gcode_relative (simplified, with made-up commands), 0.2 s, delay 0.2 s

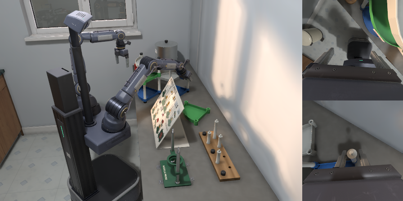R 782 -201 112, 68 2 -74, 3 -100 0, 36. L 415 163 258, 0 0 -100, 0 -100 0, 110. Base. Camera -685 -1272 936, 61 62 -49, 70 -71 -3

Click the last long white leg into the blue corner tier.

T1 G91 G1 X-25.4 Y-3.8 Z26.3
T2 G91 G1 X-0.6 Y0.1 Z0.2
